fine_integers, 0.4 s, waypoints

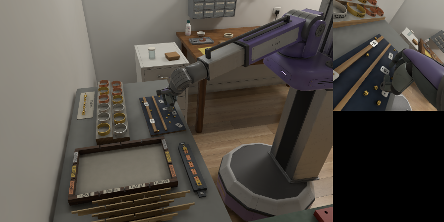R 678 92 15, 0 -1 -100, 18 -98 1, 10, tips 17 27 104, 17 68 105, 6 36 87, -9 32 78, -18 32 70. Base. Camera 824 1043 652, -12 -82 -56, -99 15 -1
67780,9167,1543,31197,2794,55,981,1741,2745,10406,1742,6848,10510,597,3604,8656,-858,3152,7792,-1845,3196,7014,0,0,0

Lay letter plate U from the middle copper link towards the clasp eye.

68204,8789,311,31195,2811,46,1021,1668,2709,10409,1714,6863,10503,589,3604,8665,-852,3119,7688,-1814,3228,7022,15,-14,0
